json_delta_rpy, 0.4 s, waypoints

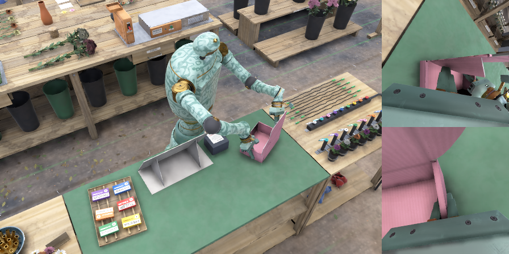R 552 -190 23, 49 -7 -87, -8 -100 3, 9. L 608 13 133, 32 -53 -78, -28 -85 46, 0. Base. Camera 857 -1459 1632, -35 59 -73, 87 50 -1

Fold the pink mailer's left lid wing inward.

{"right": {"position": {"x": 2.0, "y": -1.3, "z": -5.0}, "rotation": {"roll": -2.4, "pitch": -1.2, "yaw": -0.1}, "grip": 0.00}, "left": {"position": {"x": -45.0, "y": 29.4, "z": 1.0}, "rotation": {"roll": 6.1, "pitch": -2.3, "yaw": 2.9}}, "base": {"forward": 0.0, "left": 0.1, "turn_left": 0.0}}
